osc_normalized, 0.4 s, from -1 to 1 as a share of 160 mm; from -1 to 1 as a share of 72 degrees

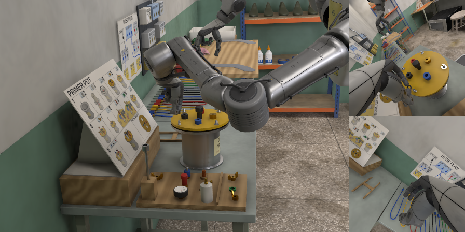R 563 -372 302, 0 0 -100, 100 1 0, 44, tips 14 20 134, 26 81 135, 7 81 136, -11 44 71. L 624 108 208, 0 0 -100, 8 100 0, 0, tips 18 -39 123, 19 -63 124, 7 -47 73, -11 -45 64. Base. Camera 365 1463 687, 18 -92 -34, -98 -17 -6

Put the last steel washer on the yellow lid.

[0.000, 0.000, 0.000, 0.000, 0.000, 0.000, 0.14, 0.000, 0.000, 0.000, 0.000, 0.000, 0.000, 0.000, 0.000, 0.000, 0.000, 0.000, 0.000, 0.008, -0.021, -0.046, 0.000, 0.000, 0.000, 1.00, 0.000, 0.000, 0.000, 0.000, 0.000, 0.000, 0.000, 0.000, 0.000, 0.000, 0.000, 0.000, 0.000, 0.000, 0.000]
